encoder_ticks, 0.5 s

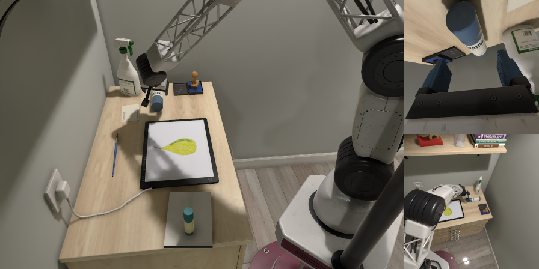R joints -13 8 28 101 -60 36 -63, 829 86 110, 44 -43 -79, 79 59 12, 80. Camera 29 765 712, 48 -60 -64, -78 -63 0
1902,2136,2372,3196,1364,2461,1326,80

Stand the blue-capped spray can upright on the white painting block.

1902,2149,2377,3189,1288,2476,1276,80
